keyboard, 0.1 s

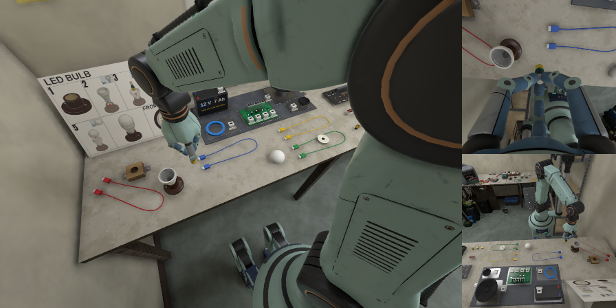R -123 419 294, 1 100 0, 100 -1 -3, 7, tips 0 -9 146, 11 6 146, -11 7 146. Base. Head -23 56. Camera 587, 0 83 56, 100 0 0

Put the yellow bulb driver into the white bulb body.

> a22 f2 s8 q3 x7
